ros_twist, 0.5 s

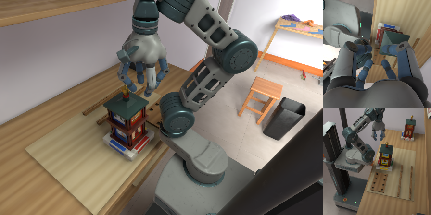R 306 64 348, 1 0 -100, 85 -52 1, 44, tips 0 -32 157, 32 0 157, 0 32 158, -32 0 158. Base. Camera 31 381 655, 39 -61 -68, -80 -60 8

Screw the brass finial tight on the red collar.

twist: {linear: {x: -0.061, y: -0.005, z: 0.001}, angular: {x: 0.00, y: 0.00, z: 0.00}}
gripper: {position: 0.044}
thumb: {thumb_x: 0.000, thumb_y: 0.000, thumb_z: 0.000}
index: {index_x: 0.000, index_y: 0.000, index_z: 0.000}
middle: {middle_x: 0.000, middle_y: 0.000, middle_z: 0.000}
ring: {ring_x: 0.000, ring_y: 0.000, ring_z: 0.000}
cmd_vel: {linear: {x: 0.000, y: 0.000}, angular: {z: 0.000}}
